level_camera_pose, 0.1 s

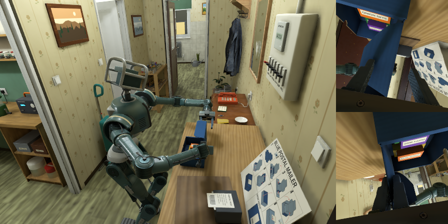R 171 729 948, 19 56 81, -97 0 23, 7. L 219 693 1141, -20 41 -89, 98 1 -22, 62. Base. Camera 856, -3 44 90, 100 7 0
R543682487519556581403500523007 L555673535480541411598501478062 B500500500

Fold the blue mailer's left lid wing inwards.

R543684487519557580403499524000 L553673526479541411597501477062
